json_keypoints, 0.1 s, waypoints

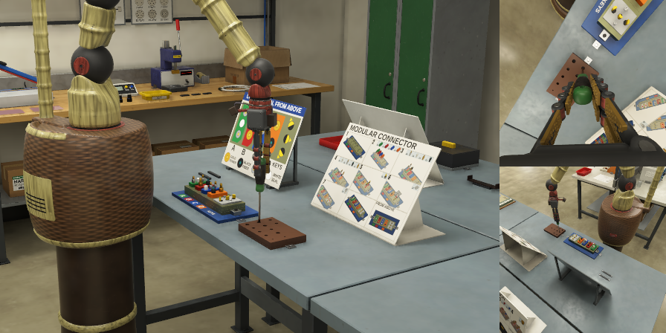R 259 -500 191, 0 0 -100, 91 42 0, 31. Base. Camera -1179 -1857 725, 69 67 -26, 70 -72 0
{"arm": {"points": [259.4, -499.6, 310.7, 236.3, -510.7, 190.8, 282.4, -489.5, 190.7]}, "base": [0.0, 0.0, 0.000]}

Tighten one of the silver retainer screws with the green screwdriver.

{"arm": {"points": [260.5, -500.9, 332.2, 251.0, -505.6, 212.3, 268.3, -495.7, 212.2]}, "base": [0.0, -0.2, 0.000]}
